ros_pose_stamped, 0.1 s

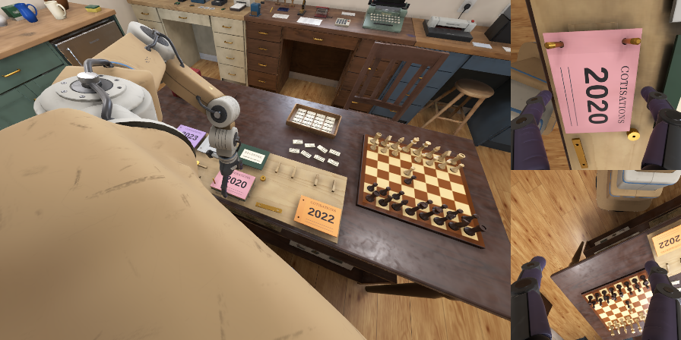R 325 -247 351, 0 0 -100, 0 100 0, 126, tips 0 -74 146, 0 74 147. L 207 385 42, 1 0 -100, 87 49 1, 119, tips 0 68 146, 0 -67 147. Base. Head 52 56. Camera 62 57 634, 34 44 -83, 79 -62 0
right_pose: {position: {x: 0.3254, y: -0.2474, z: 0.3510}, orientation: {x: 0.000, y: -1.000, z: 0.000, w: 0.001}}
right_gripper: {position: 0.1261}
right_thumb: {thumb_x: 0.0000, thumb_y: -0.0744, thumb_z: 0.1461}
right_index: {index_x: 0.0000, index_y: 0.0737, index_z: 0.1467}
left_pose: {position: {x: 0.2074, y: 0.3850, z: 0.0421}, orientation: {x: 0.506, y: 0.862, z: 0.002, w: 0.002}}
left_gripper: {position: 0.1186}
left_thumb: {thumb_x: 0.0000, thumb_y: 0.0680, thumb_z: 0.1464}
left_index: {index_x: 0.0000, index_y: -0.0673, index_z: 0.1473}
base: {forward: 0.0000, left: 0.0000, turn_left: 0.000}
head: {pan: 0.908, tilt: 0.979}

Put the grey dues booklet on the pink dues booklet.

left_pose: {position: {x: 0.2080, y: 0.3885, z: 0.0746}, orientation: {x: 0.506, y: 0.862, z: 0.003, w: 0.001}}
left_gripper: {position: 0.1181}
left_thumb: {thumb_x: 0.0000, thumb_y: 0.0681, thumb_z: 0.1464}
left_index: {index_x: 0.0000, index_y: -0.0678, index_z: 0.1473}
base: {forward: 0.0001, left: -0.0001, turn_left: 0.000}
head: {pan: 0.906, tilt: 0.979}
